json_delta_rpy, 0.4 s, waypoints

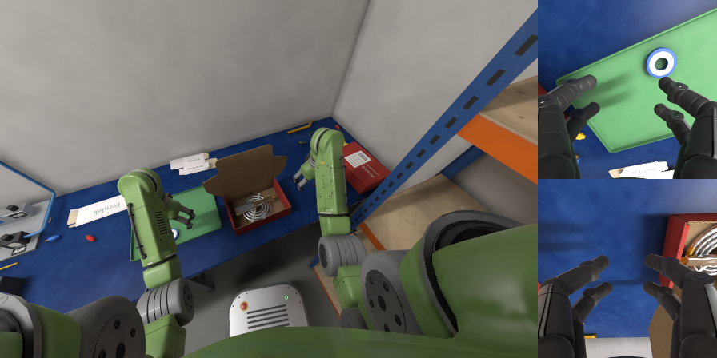R 500 -237 147, 13 3 -99, -24 97 0, 40, tips 18 -28 147, 18 28 147, -18 27 147, -18 -28 147. L 428 283 108, 0 0 -100, 19 98 0, 69, tips 18 43 146, 18 -43 147, -18 -43 146, -18 43 146. Base. Head -10 54. Camera 105 -12 758, 58 -10 -81, -17 -99 0

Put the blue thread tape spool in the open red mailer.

{"right": {"position": {"x": 0.1, "y": 0.0, "z": 0.0}, "grip": 0.32, "index": {"index_x": 0.0, "index_y": 0.3, "index_z": 0.1}, "middle": {"middle_x": 0.0, "middle_y": 0.4, "middle_z": 0.1}, "ring": {"ring_x": 0.0, "ring_y": -0.4, "ring_z": 0.1}}, "left": {"position": {"x": -4.3, "y": 49.8, "z": -26.5}, "rotation": {"roll": 0.3, "pitch": -0.1, "yaw": 14.4}, "thumb": {"thumb_x": 0.0, "thumb_y": 0.6, "thumb_z": 0.0}, "index": {"index_x": 0.0, "index_y": -0.4, "index_z": 0.0}, "middle": {"middle_x": 0.0, "middle_y": -0.4, "middle_z": 0.0}, "ring": {"ring_x": 0.0, "ring_y": 0.3, "ring_z": 0.0}}, "base": {"forward": 0.0, "left": -0.1, "turn_left": 0.0}}
